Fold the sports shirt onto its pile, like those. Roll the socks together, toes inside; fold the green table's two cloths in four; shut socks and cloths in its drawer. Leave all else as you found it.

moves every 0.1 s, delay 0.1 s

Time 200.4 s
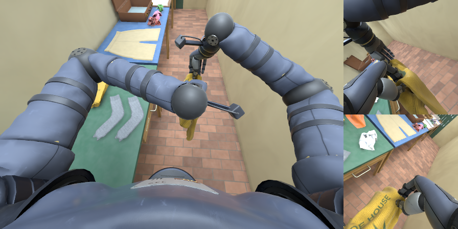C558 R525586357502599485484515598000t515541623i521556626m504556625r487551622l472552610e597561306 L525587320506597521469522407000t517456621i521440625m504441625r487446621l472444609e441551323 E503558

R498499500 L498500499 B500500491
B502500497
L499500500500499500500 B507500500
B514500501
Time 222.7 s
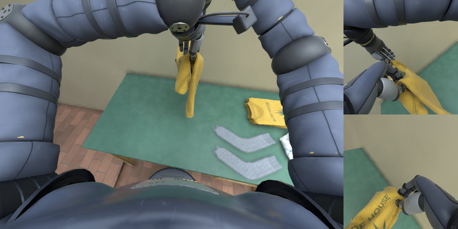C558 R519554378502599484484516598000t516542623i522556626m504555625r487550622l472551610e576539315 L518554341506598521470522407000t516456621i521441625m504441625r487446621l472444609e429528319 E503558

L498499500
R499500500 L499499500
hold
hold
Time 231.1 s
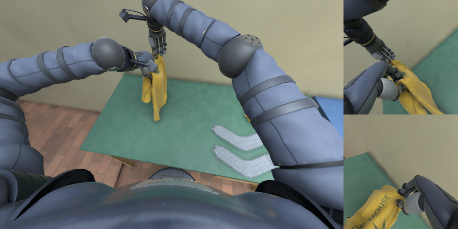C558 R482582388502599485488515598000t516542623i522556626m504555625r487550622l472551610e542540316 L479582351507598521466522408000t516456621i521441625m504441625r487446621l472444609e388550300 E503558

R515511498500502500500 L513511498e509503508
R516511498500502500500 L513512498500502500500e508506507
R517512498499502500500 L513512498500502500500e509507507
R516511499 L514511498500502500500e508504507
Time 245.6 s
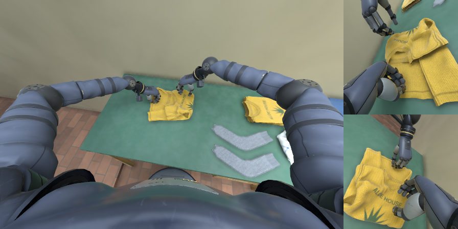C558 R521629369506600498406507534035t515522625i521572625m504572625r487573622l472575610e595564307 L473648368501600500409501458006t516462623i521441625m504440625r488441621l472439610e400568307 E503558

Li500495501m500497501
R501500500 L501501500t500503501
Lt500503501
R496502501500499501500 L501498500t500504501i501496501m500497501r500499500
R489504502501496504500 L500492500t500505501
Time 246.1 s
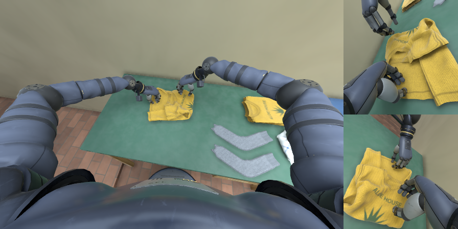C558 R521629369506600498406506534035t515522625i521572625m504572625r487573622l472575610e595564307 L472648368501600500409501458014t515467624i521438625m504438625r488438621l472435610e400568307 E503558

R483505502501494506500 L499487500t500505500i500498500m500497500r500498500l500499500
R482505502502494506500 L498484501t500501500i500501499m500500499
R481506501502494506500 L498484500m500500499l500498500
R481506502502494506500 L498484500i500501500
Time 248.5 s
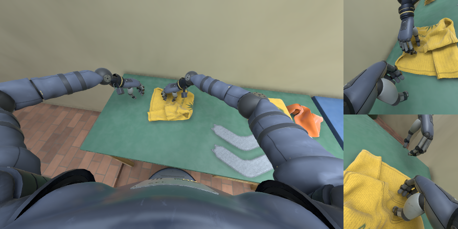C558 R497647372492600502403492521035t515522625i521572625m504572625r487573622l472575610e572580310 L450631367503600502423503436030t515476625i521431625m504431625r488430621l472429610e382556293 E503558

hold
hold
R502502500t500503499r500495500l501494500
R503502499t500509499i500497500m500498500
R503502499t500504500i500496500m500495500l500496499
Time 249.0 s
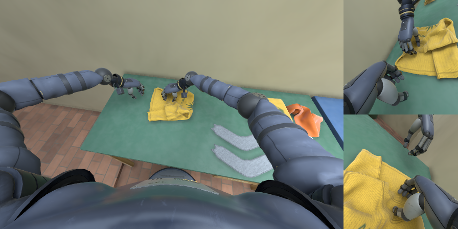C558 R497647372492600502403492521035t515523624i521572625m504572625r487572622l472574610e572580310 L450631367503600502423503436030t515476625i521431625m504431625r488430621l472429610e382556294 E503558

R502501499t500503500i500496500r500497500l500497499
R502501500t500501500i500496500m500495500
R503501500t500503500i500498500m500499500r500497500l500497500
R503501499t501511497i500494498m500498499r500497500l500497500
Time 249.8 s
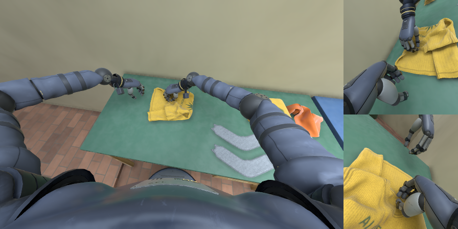C558 R499648372492600502403492521002t517544619i521559623m504563623r487563622l472565609e574581309 L450631367503600502423503436030t515476625i521431625m504431625r488430621l472429610e382556293 E503558

R502499499r500498500l500498500
R503500500t500506498i499495499m500497500r500497500l500498500
R503500500t501507498i499494498m500497500r500497500l500497500
Ri499493498m500497500r500497500
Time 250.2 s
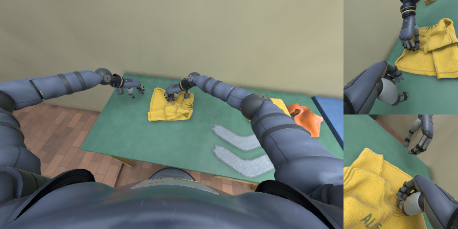C558 R500648371491600502403491521000t516545620i521559624m504560623r487561622l472562609e575581309 L450631367503600502423503436030t515476625i521431625m504431625r488430621l472429610e382556293 E503558

Rl500498500
Rt501508497i500492498m500497499r500498500l500498500
Ri500491498
Rm500497499r500498500l500498500
Rt501509496m501497499
Rt501510496i499491497m501496499r500498500l500498500
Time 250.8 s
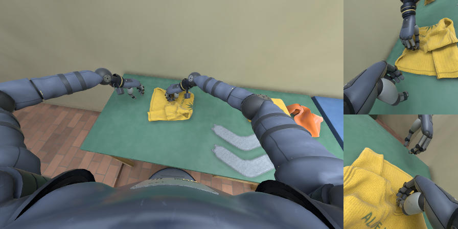C558 R500648371491600502403491521000t516545621i521558625m504558624r487556622l472558609e575581309 L450631367503600502423503436030t515476625i521431625m504431625r488430621l472429610e382556293 E503558

hold
Ri499490497
Rt501511496
hold
Rm500496499r500499500l500499500
Rt501512495i500489496
Rr500498500
R501501501i500488496m500495498l500499500
hold
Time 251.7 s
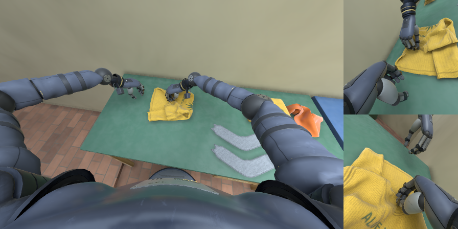C558 R500648371491600502403491521000t516546621i521559625m504557625r487554622l472556609e575581309 L450631367503600502423503436030t515476625i521431625m504431625r488430621l472429610e382556293 E503558

hold
hold
R500494499t501513495
R501489499
R502486500l500499500e507490502
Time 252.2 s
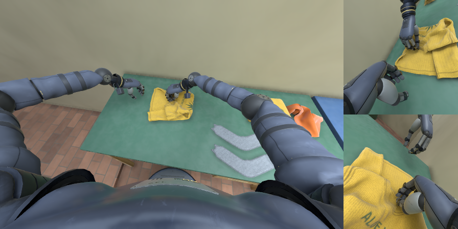C558 R500647371491600502403491521000t516545622i522558626m504556625r487553622l472555609e576581309 L450631367503600502423503436030t515476625i521431625m504431625r488430621l472429610e382556293 E503558

R502486499m500495498r500499499e506490503
R501486499i499487495e506491502
R501486500
R502486500
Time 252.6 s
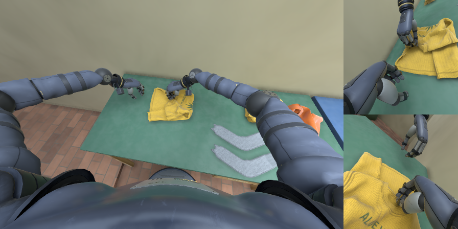C558 R501642371491600502403491521000t516546622i522559626m504557625r487552621l472554609e579577310 L450632367503600502423503436030t515476625i521431625m504431625r488430621l472429610e382556293 E503558

R501487499
R501492500
R500497500
hold
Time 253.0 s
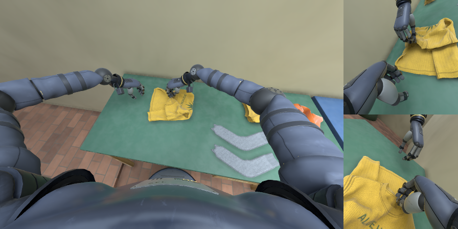C558 R502637371491600502403491521000t516546622i522558626m504556625r487552621l472554609e580574310 L450632367503600502423503436030t515476625i521431625m504431625r488430621l472429610e382556293 E503558

hold
hold
hold
R505491498
R509483497
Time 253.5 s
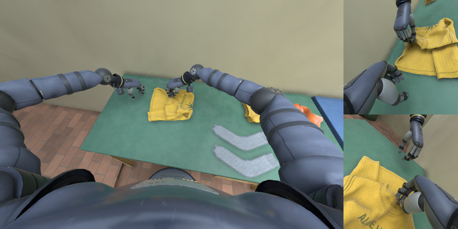C558 R502636371491600502403491521000t516546622i522558626m504556625r487552621l472554609e580574310 L450632367503600502423503436030t515476625i521431625m504431625r488430621l472429610e382556293 E503558

R512479497
R511479496
R511479496
R511479497e513488498
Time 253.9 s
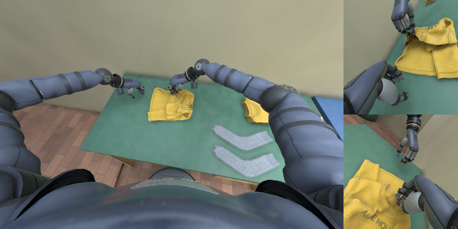C558 R506628370491600502403491521000t516546622i522558626m504556625r487552621l472554609e586571309 L449631367503600502423503436030t515476625i521431625m504431625r488430621l472429610e382556293 E503558

R511479497e513486498
R511480496e513487497
R517481495
R523482494
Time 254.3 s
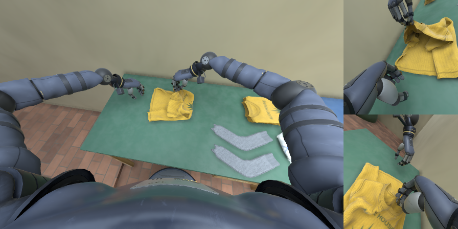C558 R511619368491600502403491521000t516546622i522558626m504556625r487552621l472554609e592565308 L450632367503600502423503436030t515476625i521431625m504431625r488430621l472429610e382557293 E503558

R527482493
R527482493
R527483493
R526484493
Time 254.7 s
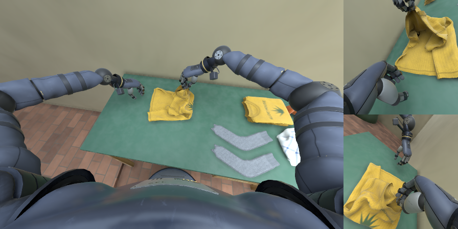C558 R522611365491600502403491521000t516546622i522558626m504556625r487552621l472554609e601562304 L449632367503600502423503436030t515476625i521431625m504431625r488430621l472429610e382557294 E503558

R528492493500501502500e521494486
R530501494501502503500e522501482
R532506494501502504500e521505481
R532507494500502504500
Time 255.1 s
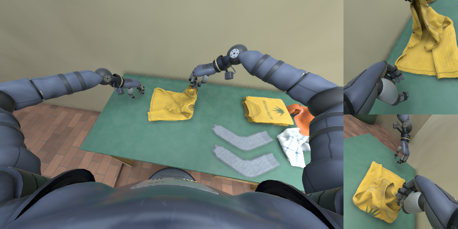C558 R535609363489599503403488523000t516546622i522558626m504556625r487552621l472554609e611561297 L450632367503600502423503436030t515476625i521431625m504431625r488430621l472429610e382557293 E503558

R531506494500502504500
R530507494501502504500
R529512495501502503500
R527518495501502503500
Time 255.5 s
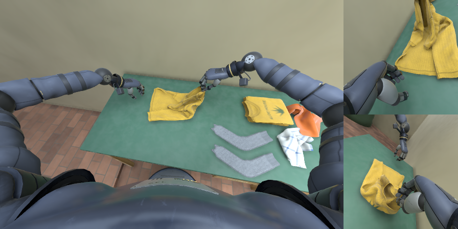C558 R548612360483598505405482526000t516546622i522558626m504556625r487552621l472554609e619563288 L450632367503600502423503436030t515476625i521431625m504431625r488430621l472429610e382556293 E503558

R527520495501502503500
R527521495500502502500
R526520495500501502500
R526521495501501503500
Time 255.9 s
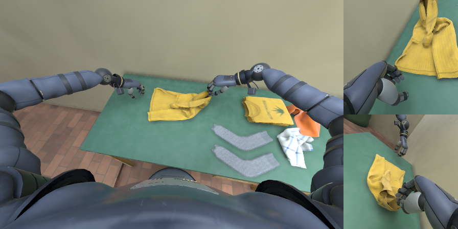C558 R559620358479598506407478528000t516546622i522558626m504556625r487552621l472554609e623568281 L449632367503600502423503436030t515476625i521431625m504431625r488430621l472429610e382556293 E503558

R525521495501502503500e506506487
R525520495501502502500e505504490
R521518496500502501500
R516517497
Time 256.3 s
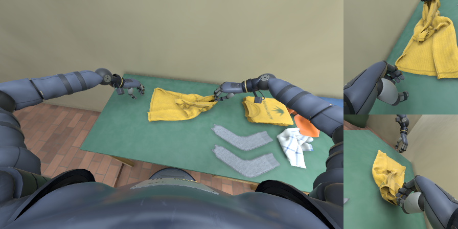C558 R570629356476597508408474530000t516546622i522558626m504556625r487552621l472554609e626571276 L449632367503600502423503436030t515476625i521431625m504431625r488430621l472429610e382557293 E503558

R513516498500501500500
R512516498
R513516498500501500500
R513516498500502500500
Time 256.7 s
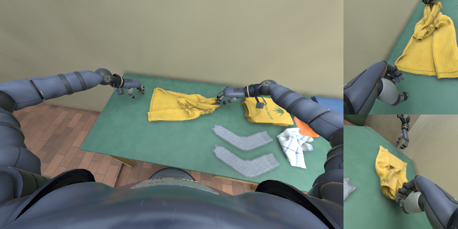C558 R575636355475597508409474531000t516546622i522558626m504556625r487552621l472554609e626573274 L450632367503600502423503436030t515476625i521431625m504431625r488430621l472429610e382557293 E503558

R513516497
R512515497
R509512498500501500500
R507508499
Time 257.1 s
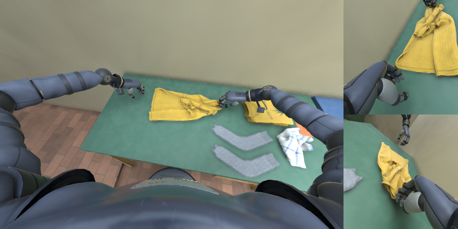C558 R581643354476597508409474533000t516546622i522558626m504556625r487552621l472554609e625576273 L450632367503600502423503436030t515476625i521431625m504431625r488430621l472429610e382557293 E503558

R506506499
R506505498
R506505499
R506505499
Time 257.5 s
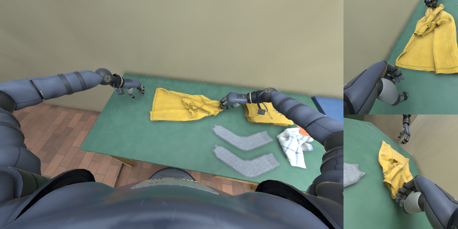C558 R583646354475597509409474534000t516546622i522558626m504556625r487552621l472554609e625578272 L450632367503600502423503436030t515476625i521431625m504431625r488430621l472429610e382557293 E503558

R503504499
hold
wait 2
Ri498488496
Rt501507497i498491497m500497499r500502501l500501500
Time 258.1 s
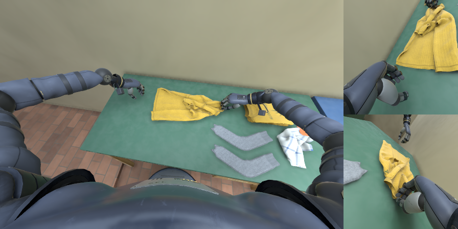C558 R584647354476597509409474534000t516546622i522558626m504556625r487552621l472554609e625578272 L450632367503600502423503436030t515476625i521431625m504431625r488430621l472429610e382557293 E503558

Rt500494501i499499499m500502500r500507501l500507501
R501500500t500487502i499503499m500505500r500509500l500509500
Rt500486503i500504500m500506501r500508500
Rt500489502m500504501r500505500l501505500
Rt500496501
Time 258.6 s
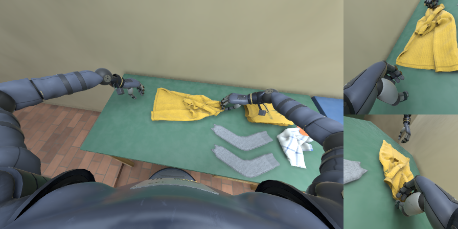C558 R585647354476597509409474534010t515536624i521560625m504560625r487560621l472562609e625578272 L450632367503600502423503436030t515476625i521431625m504431625r488430621l472429610e382557293 E503558

hold
Rt500497500i500504500m500504500r500504500l500504500
hold
hold
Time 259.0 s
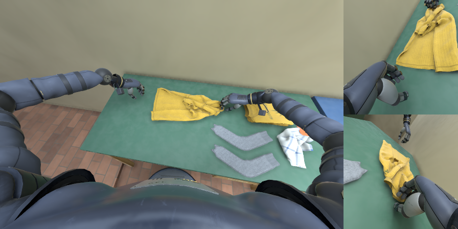C558 R585647354476597509409474534018t515530625i521563626m504564626r487564622l473566609e625578272 L450632367503600502423503436030t515476625i521431625m504431625r488430621l472429610e382557293 E503558

hold
R501500500t500496500i500504500m500503500r500504500l500504500
Rm500504500
hold
Rt500498500
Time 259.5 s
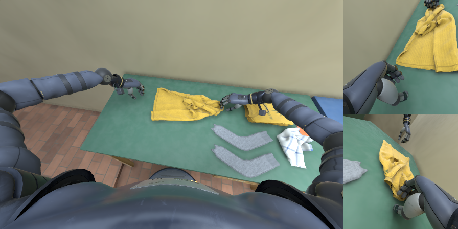C558 R585647354476597509409474534027t515526625i521568625m504568626r487568622l473571609e625578272 L450632367503600502423503436030t515476625i521431625m504431625r488430621l472429610e382557293 E503558

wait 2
R501499500
R504498499
R507496498
R509496498
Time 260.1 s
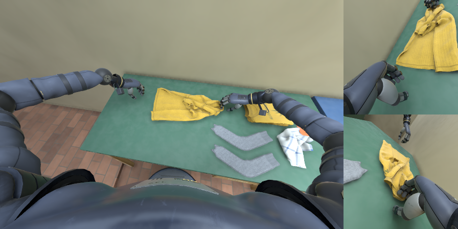C558 R586647354476597509409474534030t515524625i521569626m504570626r487570622l473572609e625578272 L450632367503600502423503436030t515476625i521431625m504431625r488430621l472429610e382557293 E503558

R509496498
R509496498
R509494498500501500500e504493498
R508488498499506498500
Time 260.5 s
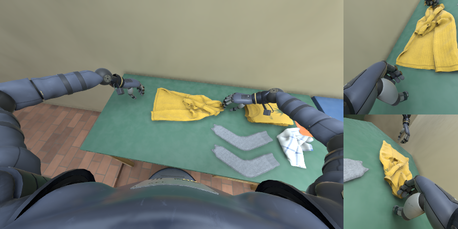C558 R589645353476597509409474534030t515524625i521569626m504570626r487570622l473572609e626577271 L449632367503600502423503436030t515476625i521431625m504431625r488430621l472429610e382557293 E503558

R507482498498511497500
R507479497497514496500
R507478497497514496500
R507478497498514496500
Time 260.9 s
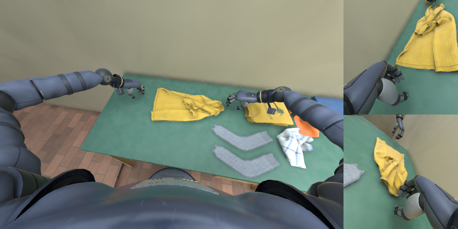C558 R593639352481598509414479546030t515524625i521569626m504570626r487570622l473572609e631571266 L450632367503600502423503436030t515476625i521431625m504431625r488430621l472429610e382557294 E503558

R507479497497514497500
R507478498497514497500
R507479498497514496500
R507479497498514496500
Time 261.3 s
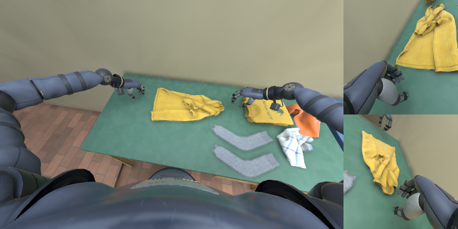C558 R596629351488599508425485564030t515524625i521569626m504570626r487570622l473572609e635563259 L450632367503600502423503436030t515476625i521431625m504431625r488430621l472429610e382557294 E503558

R506481498498513497500
R504488499498508498500
hold
hold
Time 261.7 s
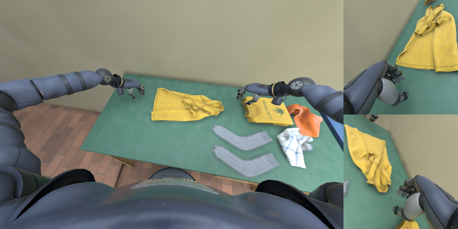C558 R599622350494600507436491576030t515524625i521569626m504570626r487570622l473572609e637558255 L450632367503600502423503436030t515476625i521431625m504431625r488430621l472429610e382557294 E503558

hold
hold
hold
R499500499
hold
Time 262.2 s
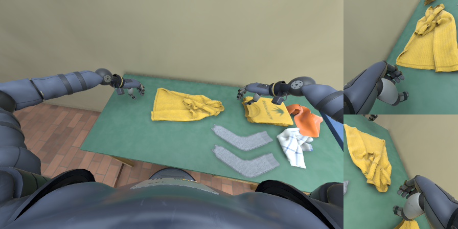C558 R599622350494600507436491577030t515524625i521569626m504570626r487570622l473572609e637558255 L450632367503600502423503436030t515476625i521431625m504431625r488430621l472429610e382557294 E503558

R500500499
hold
hold
R497500499500499500500e500505501 L501500500
R480502498500496500500 L505502505500502500500
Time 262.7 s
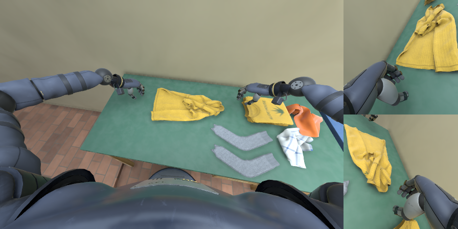C558 R599622350494600507436491577030t515524625i521569626m504570626r487570622l473572609e637558255 L449632367503600502423503436030t515476625i521431625m504431625r488430621l472429610e382557294 E503558

R463504498500493499500i500501500r500501500l500501500 L509503510500504500500m500499500r500499500l500499500
R454505498500492499500 L511503513500505500500
R452506497499491499500t500499500 L511504512500505500500t500501500
R452506497499491499500 L512503512501504500500
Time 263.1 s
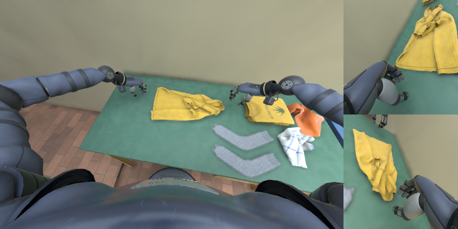C558 R586622349494600506430492571030t515524625i521570626m504570626r487570622l472572609e636560259 L453631370503600502420503440030t515476625i521431625m504430625r488430622l472428610e385558297 E503558

R453505497500491499500m500501500 L512503512501504500500i500499500
R453505496500491500500e490506522 L512503512500505500500
R453505496499491500500 L512503512500505500500
R453506497499491499500 L512503512500504500500
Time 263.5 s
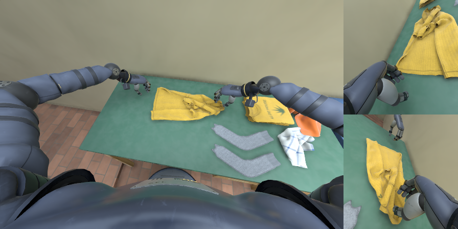C558 R566624347495600504421493561032t515524625i521570626m504570626r487571622l472573609e632563268 L458633375503600502416503445031t515476625i521430625m504430625r488430622l472428610e391561302 E503558

R453506497500491499500t500499500i500501500r500501500l500501500 L511504512500504500500t500501500m500499500r500499500l500499500
R453505496500491499500 L511504512500505500500
R453505496500491500500 L511503512500505500500
R453505497500491500500e477507528 L512503512501505500500
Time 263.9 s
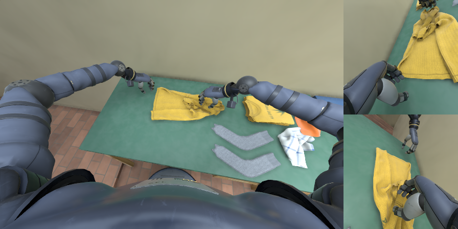C558 R546627346496600503413495550033t515523625i521571626m504571626r487571622l472573609e625568279 L463634380503600501413503451032t515477625i521430626m504429625r488429622l472427610e398564307 E503558

R454506497499491499500m500501500 L512503512501504500500i500499500l500499500
R453506497499491499500 L512504512500504500500
R453506496500492499500t500499500r500501500l500501500 L511504512500505500500t500501500r500499500
R453505496500491500500 L511504512500505500500
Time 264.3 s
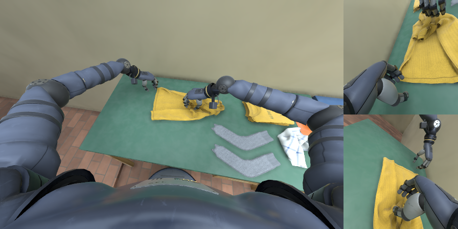C558 R526630344497600501407497538033t515523625i521571626m504571626r487571622l472573609e614571291 L468636386504600501410504457033t515477625i521429626m504429625r488429622l472426610e406567311 E503558

R454505497500491500500i500501500 L512503512500504500500m500499500
R453505497500491499500e464505524 L512503512501504500500
R455506497500492499500e464503522 L511503512501504500500
R464506498500495500500 L508505508500503501500
